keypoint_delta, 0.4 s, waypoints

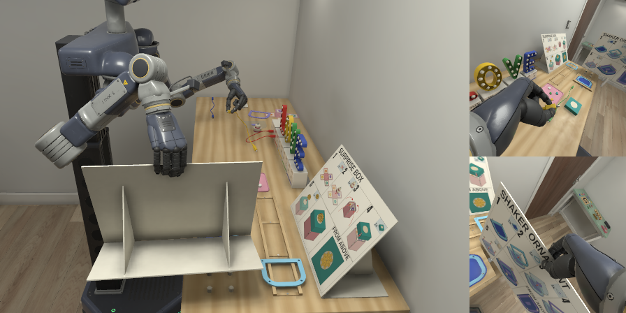R -127 446 752, -6 99 9, 51 11 -85, 0, tips 18 47 122, 20 59 125, 4 53 125, -11 48 119, -28 54 110. L 6 575 1487, -41 65 -64, -84 0 54, 0, tips 17 -37 123, 16 -58 125, 7 -45 63, -10 -43 55, -22 -42 50. Base. Camera 1667, 2 47 88, 100 -4 0

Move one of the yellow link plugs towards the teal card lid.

R500499500500500501500500501t493529482i499472486m501490495r501496498l501499500 L433573464492524540487525535t503474488i505526487m500500500r500500500l500500500 B500500500
